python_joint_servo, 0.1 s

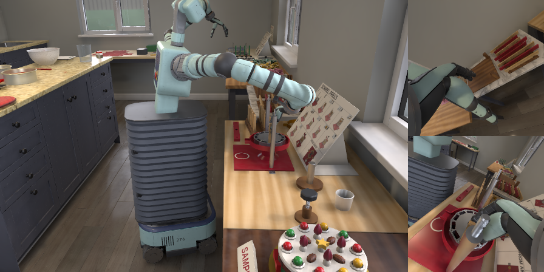R joints 78 98 -97 64 -66 117 47, 361 -531 168, -38 14 -91, 29 96 2, 5, tips 13 28 104, 19 45 105, 4 46 106. L joints -9 100 64 110 138 -116 66, 378 414 429, 0 0 -100, -100 0 0, 81, tips 13 10 103, 18 -89 104, 3 -90 105. Torso joints 203. Base. Camera -134 -1648 629, 18 91 -39, 98 -20 -2
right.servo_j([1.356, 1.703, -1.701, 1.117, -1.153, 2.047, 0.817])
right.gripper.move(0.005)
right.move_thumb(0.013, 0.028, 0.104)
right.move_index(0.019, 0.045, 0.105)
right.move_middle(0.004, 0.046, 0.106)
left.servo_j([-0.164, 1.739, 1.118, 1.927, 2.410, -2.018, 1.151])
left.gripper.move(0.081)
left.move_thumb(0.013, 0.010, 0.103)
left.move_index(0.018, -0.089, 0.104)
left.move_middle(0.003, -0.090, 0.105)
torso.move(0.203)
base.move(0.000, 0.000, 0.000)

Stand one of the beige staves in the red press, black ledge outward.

right.servo_j([1.346, 1.695, -1.703, 1.109, -1.146, 2.039, 0.811])
right.gripper.move(0.000)
right.move_thumb(0.016, 0.042, 0.099)
right.move_index(0.017, 0.036, 0.101)
right.move_middle(0.003, 0.041, 0.103)
